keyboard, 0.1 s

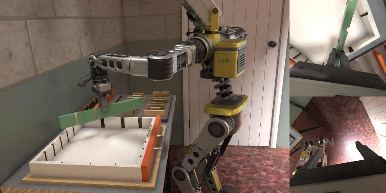R 354 244 1717, 0 100 0, 58 0 82, 110. L -197 351 982, 0 100 0, -51 0 86, 14. Base. Camera 455, -2 30 95, 100 6 0

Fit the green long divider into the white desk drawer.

L> a5 s10 q4 x14
